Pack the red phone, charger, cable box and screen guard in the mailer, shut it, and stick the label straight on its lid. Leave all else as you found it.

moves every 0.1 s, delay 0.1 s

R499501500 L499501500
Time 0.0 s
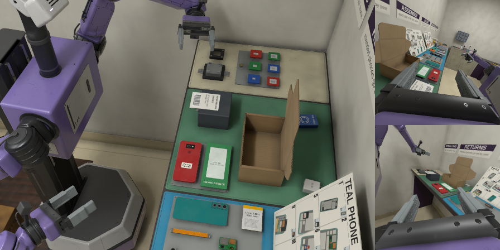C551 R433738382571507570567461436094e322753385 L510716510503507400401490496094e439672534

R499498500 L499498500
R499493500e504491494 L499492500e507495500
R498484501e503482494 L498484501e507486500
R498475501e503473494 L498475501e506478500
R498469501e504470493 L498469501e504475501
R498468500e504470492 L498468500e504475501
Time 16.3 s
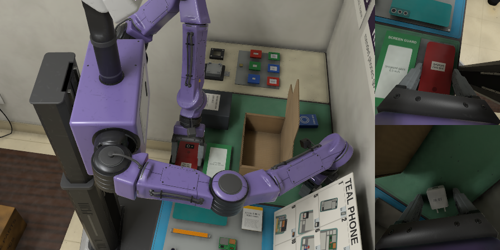C551 R599777411496600505574500567066e526716372 L501773433492587451401500515074e503656506

hold
hold
hold
R500499500500500500494
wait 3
R500489500 L501490500
R500477499500501500500 L504478500
R499461496500504500500e499484493 L512464501
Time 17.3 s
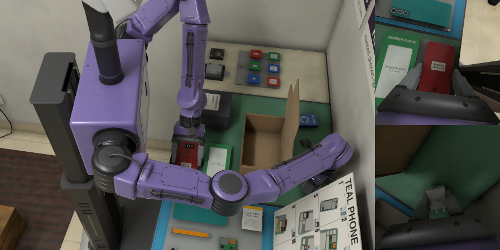C551 R600775411495600505574500567039e527714372 L501772433492587451401500515074e501654508

R497450493500506500500e498479491 L521456502e480485530
R497442490500509500500e497475490 L533454503e483490533
R497439489500510500500e497471492 L541456505500501500500e489496530
R497439489500511501500e496470495 L550465506e498502522
R497438488500511501500e496470498 L555475507e507508516
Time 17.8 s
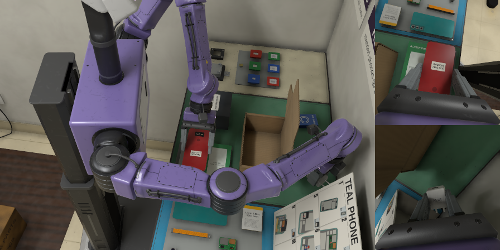C551 R599753408497600506581499559039e525703368 L513754434492587451401500516074e494650520

R497438488500511500500e497470501 L558487507
R497439487500511500500e495470502 L560495508
R492441484500512500500e492470496 L561500508
R485446480500512501500e487472487 L562502508
R471457479500512500500e481477467 L561502508
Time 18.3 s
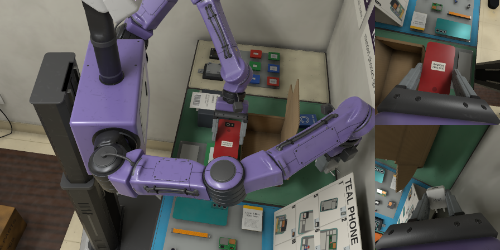C551 R597726402498600507590499544039e522691366 L538749438491587451401499516074e503658522

R458470482500512500500e474478455 L558501507
R446486493500512500500e467477450 L549501506
R440497504500512501500e463473457 L537501504
R437504512500512502500e461471465 L521500503
R437506515500511502500e460469473
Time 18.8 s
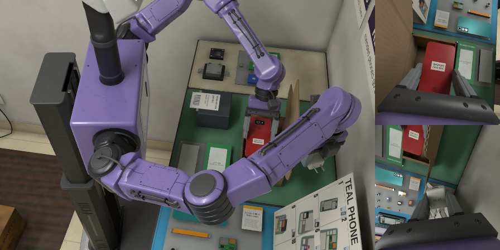C551 R578717398500600507596498527039e509680347 L560750441491587451401499516074e511666520

R437506515500511502500e459469479
R439506514501510501500e460469485
R448506512501509501500e465474490
R461505509501507501500e473480495
R477503506e484488498 L500500500
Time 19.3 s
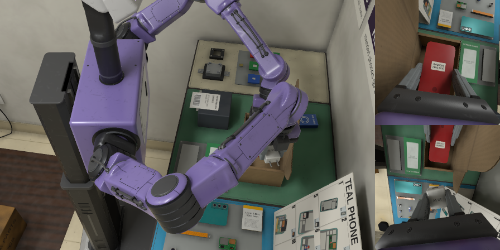C551 R553719404500600507599499512039e493668340 L561750441492587451401500516074e511666520

R490502503500502501500
hold
hold
hold
L500511500499500500500
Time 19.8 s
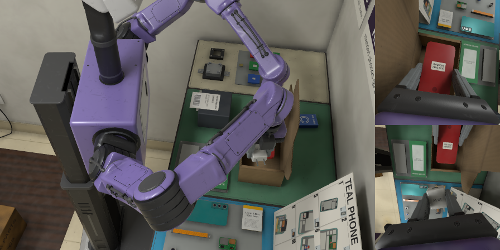C551 R549720405499600507600500509039e491667340 L562750441492587451401500516074e511666520

L501523500
L502537500
L504542500
L504544500
L503541500
